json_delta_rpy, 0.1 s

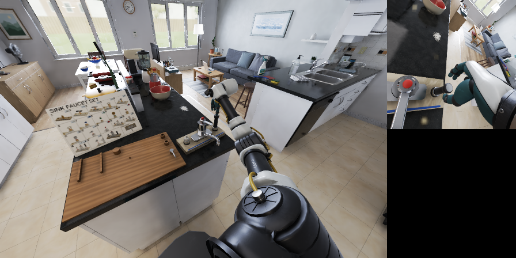R 500 -652 190, 0 0 -100, 85 -53 0, 49, tips 15 15 124, 24 79 126, 6 79 125, -10 40 66, -22 39 59. Base. Head -42 38. Camera 58 -65 624, 58 -52 -63, -67 -74 0

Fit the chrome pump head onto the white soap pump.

{"arm": {"position": {"x": 1.6, "y": 23.7, "z": 8.2}, "rotation": {"roll": -0.1, "pitch": 0.0, "yaw": -1.7}}}
